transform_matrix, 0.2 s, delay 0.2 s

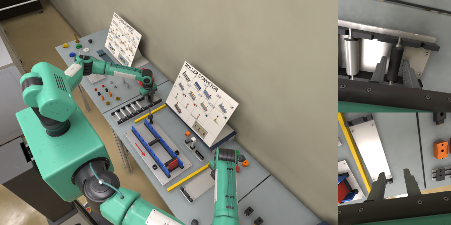R 517 -378 179, -1 -1 -100, -8 -100 1, 36. L 620 360 25, 0 0 -100, 100 -1 0, 31. Base. Camera 79 -618 1217, 37 52 -77, 80 -60 -1
right matrix: 0.997 -0.082 -0.013 0.517 -0.083 -0.997 -0.009 -0.378 -0.012 0.010 -1.000 0.179; gripper: 0.036
left matrix: 0.012 1.000 -0.003 0.620 1.000 -0.012 -0.002 0.360 -0.002 -0.003 -1.000 0.025; gripper: 0.031
base: 0.000 0.000 0.000

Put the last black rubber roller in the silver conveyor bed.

left matrix: 0.012 1.000 0.002 0.620 1.000 -0.012 -0.002 0.360 -0.002 0.002 -1.000 0.025; gripper: 0.000
